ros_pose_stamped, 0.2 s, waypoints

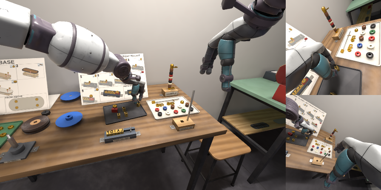R 658 -217 283, 0 0 -100, 100 0 0, 119, tips 21 -14 152, 30 130 154, 6 130 155. L 896 49 52, 0 0 -100, -88 47 0, 11, tips 21 -36 153, 23 -80 155, 8 -55 93. Camera 267 3 424, 88 2 -48, 3 -100 0
right_pose: {position: {x: 0.6584, y: -0.2170, z: 0.2830}, orientation: {x: 0.707, y: 0.707, z: 0.000, w: 0.000}}
right_gripper: {position: 0.1190}
right_thumb: {thumb_x: 0.0213, thumb_y: -0.0136, thumb_z: 0.1519}
right_index: {index_x: 0.0300, index_y: 0.1296, index_z: 0.1536}
right_middle: {middle_x: 0.0057, middle_y: 0.1303, middle_z: 0.1545}
left_pose: {position: {x: 0.8955, y: 0.0493, z: 0.0515}, orientation: {x: 0.513, y: -0.859, z: -0.002, w: 0.000}}
left_gripper: {position: 0.0105}
left_thumb: {thumb_x: 0.0209, thumb_y: -0.0363, thumb_z: 0.1531}
left_index: {index_x: 0.0232, index_y: -0.0800, index_z: 0.1553}
left_middle: {middle_x: 0.0084, middle_y: -0.0545, middle_z: 0.0925}

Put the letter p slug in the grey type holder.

right_pose: {position: {x: 0.6585, y: -0.2169, z: 0.2829}, orientation: {x: 0.707, y: 0.707, z: 0.001, w: 0.000}}
left_pose: {position: {x: 0.8966, y: 0.0495, z: 0.0455}, orientation: {x: 0.513, y: -0.858, z: -0.004, w: 0.001}}
left_gripper: {position: 0.0104}
left_thumb: {thumb_x: 0.0211, thumb_y: -0.0365, thumb_z: 0.1530}
left_index: {index_x: 0.0233, index_y: -0.0801, index_z: 0.1550}
left_middle: {middle_x: 0.0086, middle_y: -0.0545, middle_z: 0.0921}
